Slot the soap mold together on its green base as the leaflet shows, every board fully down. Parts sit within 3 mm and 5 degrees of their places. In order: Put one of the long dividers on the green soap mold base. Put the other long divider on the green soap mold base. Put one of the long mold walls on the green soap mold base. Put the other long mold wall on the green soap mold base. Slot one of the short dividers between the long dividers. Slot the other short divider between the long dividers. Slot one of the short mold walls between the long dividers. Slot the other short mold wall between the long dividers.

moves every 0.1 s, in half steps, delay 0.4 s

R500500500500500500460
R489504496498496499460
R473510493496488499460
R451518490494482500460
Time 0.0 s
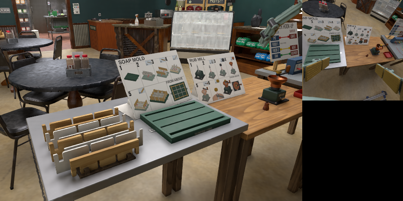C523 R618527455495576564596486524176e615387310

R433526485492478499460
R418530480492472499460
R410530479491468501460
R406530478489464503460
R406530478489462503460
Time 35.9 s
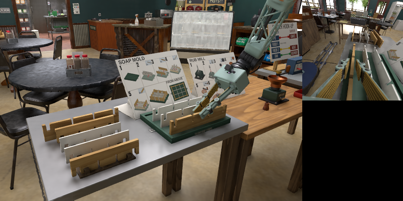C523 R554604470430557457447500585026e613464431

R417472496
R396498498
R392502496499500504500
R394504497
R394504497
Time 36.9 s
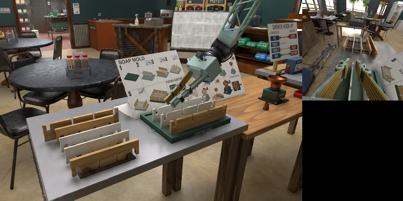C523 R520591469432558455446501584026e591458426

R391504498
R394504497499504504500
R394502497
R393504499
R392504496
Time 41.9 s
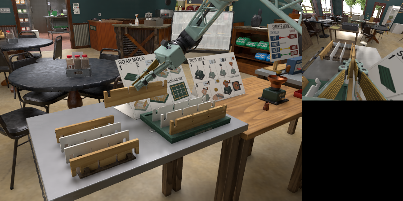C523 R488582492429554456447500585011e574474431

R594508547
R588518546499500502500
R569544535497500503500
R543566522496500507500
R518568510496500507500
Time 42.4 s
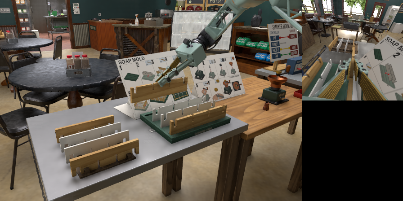C523 R515582505429555455447500585011e589481438

R506552502496502505500
R500526500
hold
hold
hold
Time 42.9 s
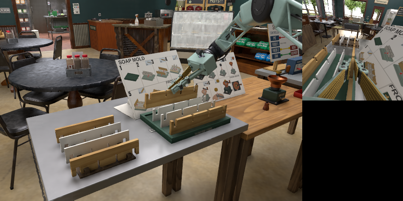C523 R528595512427550453446501584011e599498446

R499504497
R499510497500498500500
R500514500
R499514502
R502514501
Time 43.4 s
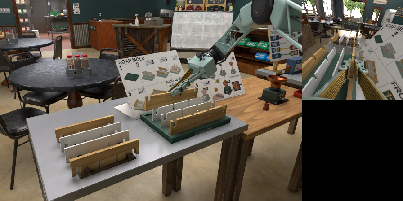C523 R528597512426550454447501585011e600500447

R504512501
R503510503
R501508503
R500508500503502497500
R499508497504502495500
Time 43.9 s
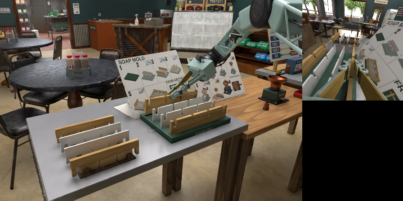C523 R528601512427550454447500585011e599502447

R497508497504500493500
R496512499
R499508497501500496500
R498504499501500498500
R498504499
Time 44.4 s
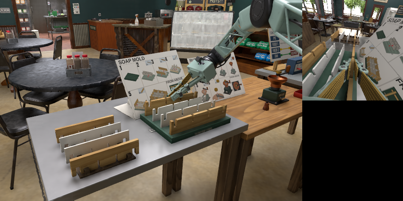C523 R528603512427552455447500585011e599502447

hold
hold
R500500500500500500500
hold
hold
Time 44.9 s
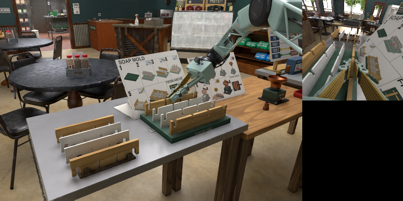C523 R528604512429554455447500585011e598501447

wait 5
R500500500500500500515
hold
hold
hold
R500496500
R500480500501500498500
R497460495
R488438484
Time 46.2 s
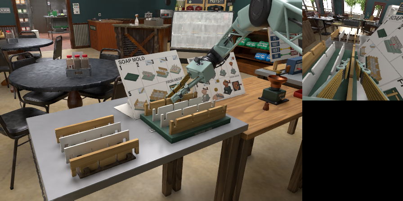C523 R528604512429554455447500585026e598501447

R474434469
R455456443
R441486424501498498500
R435502414501498498500
R436502414501498498500
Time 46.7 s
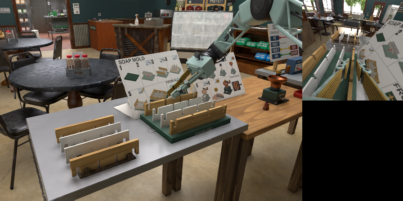C523 R527596510429554456448500585026e598494445

R436502414501498496500
R435502416
R435500414
R435502416501498498490
R434502413501498498500
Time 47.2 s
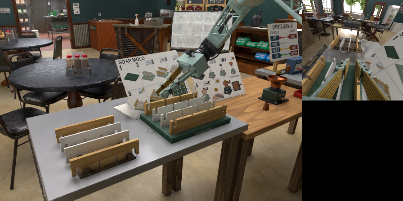C523 R511591491428555457448500585026e588474435

R435502416
R435502416501498496500
R434502413
R434502413
R435502416
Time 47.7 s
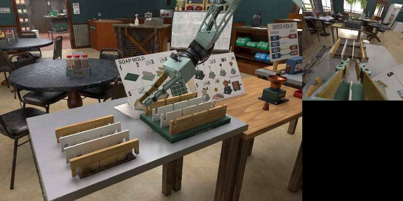C523 R493592468429556457448499585019e576461424

R435502416
R434506418501498498500
R436518425
R441524437
R455528456
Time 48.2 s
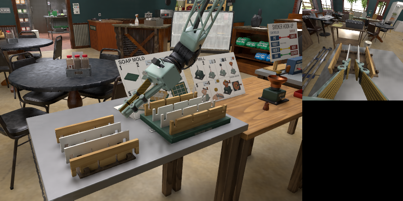C523 R475593445430557457448499585016e563452413

R471524474
R486514491
hold
hold
hold
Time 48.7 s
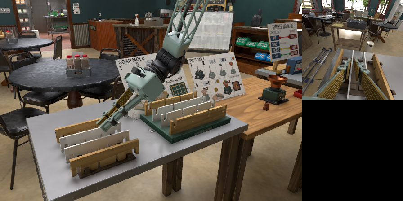C523 R459597426431559457447500585016e550450405

R495516496
R491530495
R487536494
R490530492
R494524494
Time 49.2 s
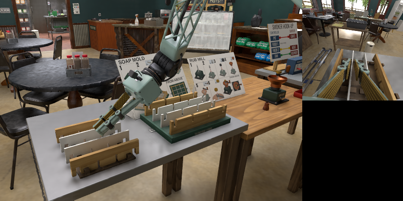C523 R457599425431558457447500585016e548452405

R496516499
R500506500
hold
hold
R500498500501500498484
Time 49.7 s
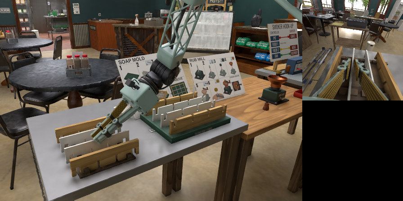C523 R455607424431558457447500585016e545457408

hold
hold
hold
hold
hold
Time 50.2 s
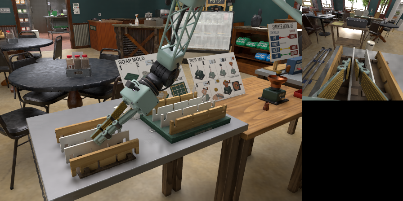C523 R455608424431558457447500585016e544458408

hold
hold
R500498500
R500480500
R502456501
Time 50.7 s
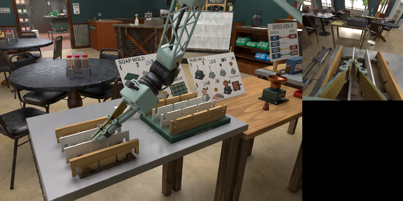C523 R455608424431559457447500585005e544457407

R511430506500500500500
R521416513
R541416528498504499500
R558430542498512499500
R567456551497522501500
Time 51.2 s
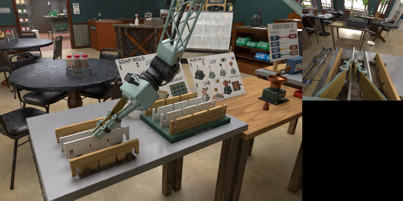C523 R455602424431559457447500585005e546454406

R571480555499530502500
R573496555499534502500
R571500555500536500500
R569500554501536498500
R567500553501534496500
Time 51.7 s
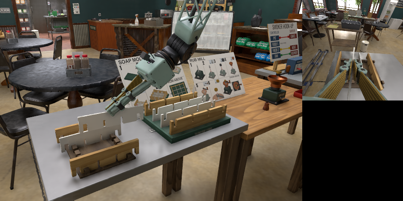C523 R469584434426559466459500591005e559439400

R569500554501536496500
R569500554501536498500
R569500554501536498500
R569500554499536497500
R569500554501536498500
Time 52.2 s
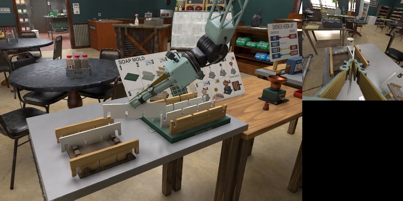C523 R488584448419558492490500600005e575433400

R569500554501538496500
R569500554501538496500
R569500554501538496500
R568500556501538498500
R567500553501538498500
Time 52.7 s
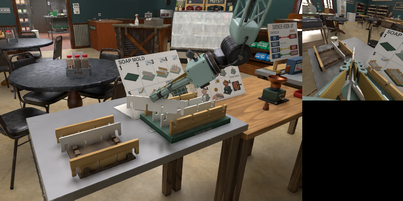C523 R507584463420558519523500597005e586429399

R569498554501538498500
R569498554501538498500
R568500556501538496500
R568500556501538496500
R565500553501538496500
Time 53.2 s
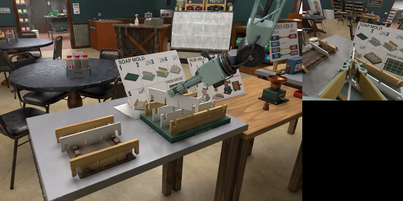C523 R526584477431558544554501584005e592426397

R560500547503536499500
R543506537503528499500
R527512526501518496500
R511510512501510496500
hold
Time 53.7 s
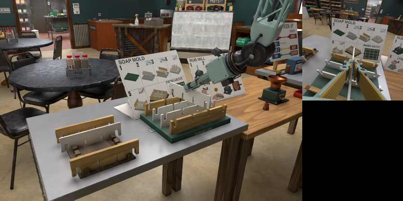C523 R545584491449559563578501562005e595425396

hold
hold
hold
hold
R499508502499500502500
